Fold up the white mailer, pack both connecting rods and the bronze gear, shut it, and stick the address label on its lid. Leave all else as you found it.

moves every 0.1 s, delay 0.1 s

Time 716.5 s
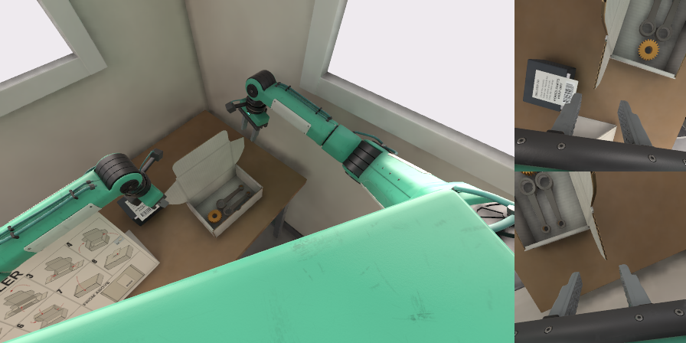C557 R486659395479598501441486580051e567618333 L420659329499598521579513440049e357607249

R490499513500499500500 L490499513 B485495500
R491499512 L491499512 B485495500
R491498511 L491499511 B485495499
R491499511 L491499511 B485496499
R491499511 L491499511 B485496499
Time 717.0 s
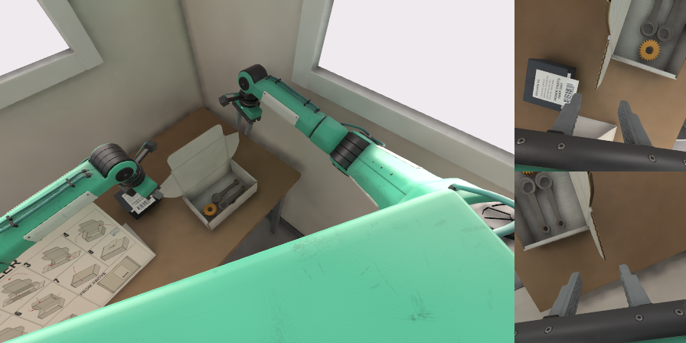C557 R480659402479598501440487579051e559614336 L414659336499598521579513441049e358606251

R491499510 L491499510 B486496499
R491498509 L493498509 B487496499
R493499510 L493499509 B488496499
R493499508 L493499508 B489496500
R495498507 L494499507 B490497500
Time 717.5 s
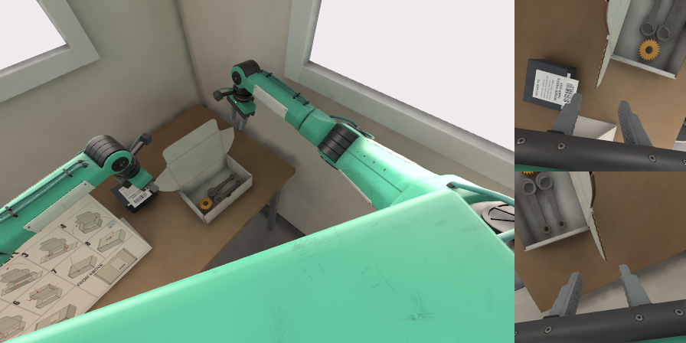C557 R475659409479598501440487579051e550610339 L410659342499598521579513441049e358605253

R495499506 L495499506 B491497499
R496499505 L496499505 B493498499
R497499504 L497499504 B495498500
R498499502 L498499502 B496499500
R499499501 L499499501
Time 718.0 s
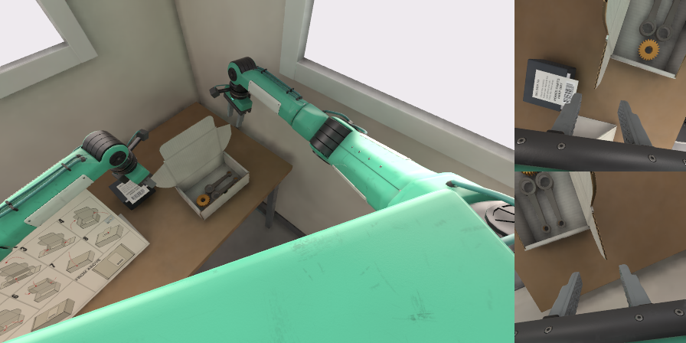C557 R472659413479598501440486579051e545607341 L407659346499598521579513441049e358605255

hold
L500499499
hold
hold
hold
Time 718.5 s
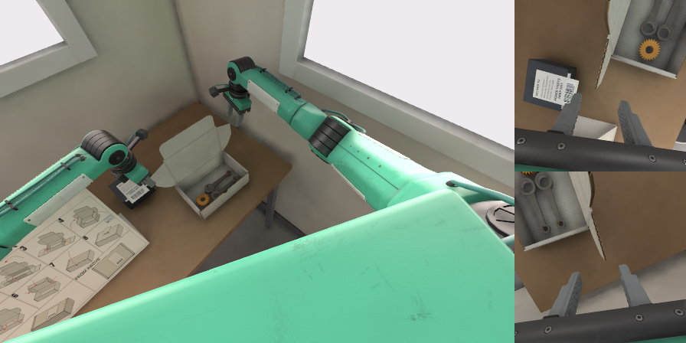C557 R472659413479598501440486579051e545606341 L406659346499598521579513441049e359604254

R493505495497495496500 L506505507497504497500
R484512491494490493500 L510512515493508494500
R481515490494490493500 L511516518493509494500
R484517489495492494489 L510517516495507496491
R492513491 L507513509498504498500
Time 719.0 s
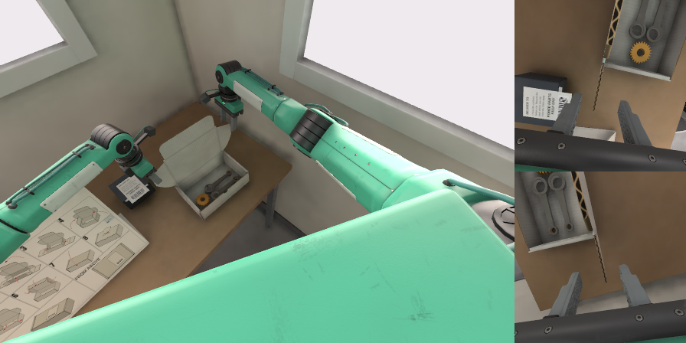C557 R465665410488599491430498572049e533601341 L410665352508599512573502432049e363606261

R499507494 L504508502
R503502497 L503503498500500500500
R502500498
R501499499500500500500
R501499498500500500460 L500500500500500500460
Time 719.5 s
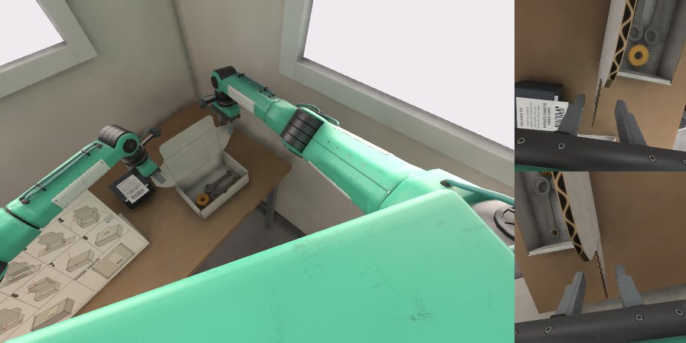C557 R463668409490599490429500570040e526600341 L411668354510599510572500430040e366608264

hold
hold
hold
hold
hold
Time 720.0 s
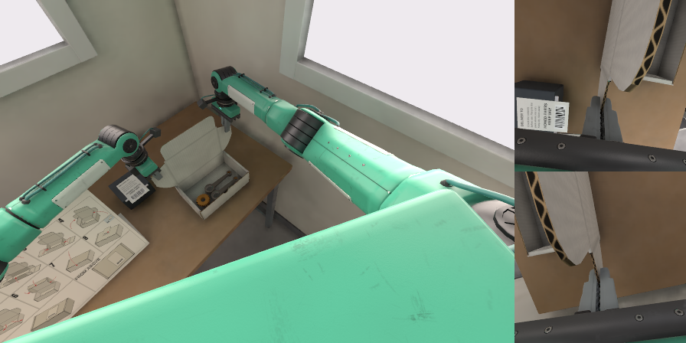C557 R463668408490599490429500570002e527600340 L411669354510599510572500430002e366608264

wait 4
R503498498
R505497497
hold
hold
hold
R503497497500507500504 L502498496500492500504
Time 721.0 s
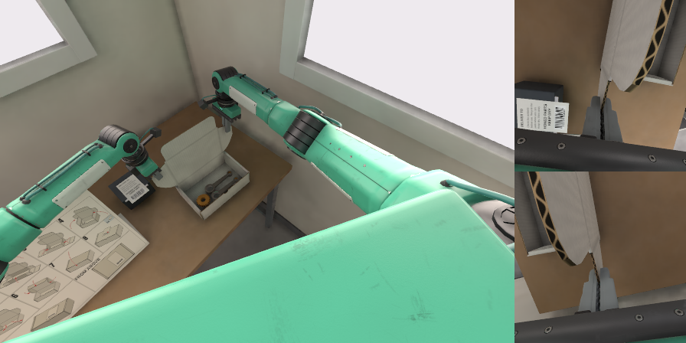C557 R464668408490599490429500570002e528601340 L412669354510599510572500430002e366608264

R505497494500516500500 L504498495500484500500
R507497492500522500500 L507499494500478500500
R507498491500526500500 L509499494500474500500
R506498489500529500500 L510499494500471500500
R505498488500531500500 L511499495500469500500
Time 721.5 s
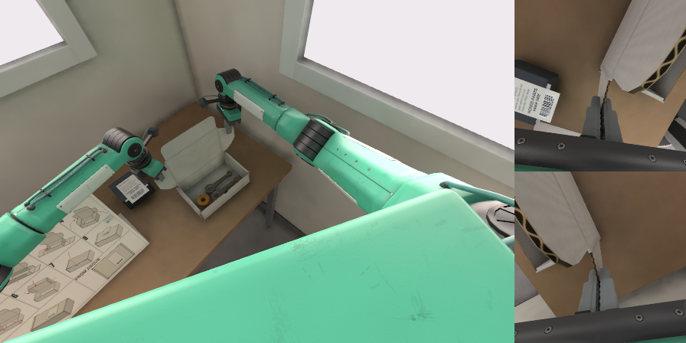C557 R466668405487599494454499589002e536608338 L414669352506599513590500456002e367611262

R503498488500531500500 L512499497500468500500
R502498487500532500500 L512499498500468500500e514510507
R500498487500532500500 L512499500500469500500e515509508
R499499487500532500500 L512499501500468500500e517510509
R497499488500531500500 L512499502500468499500
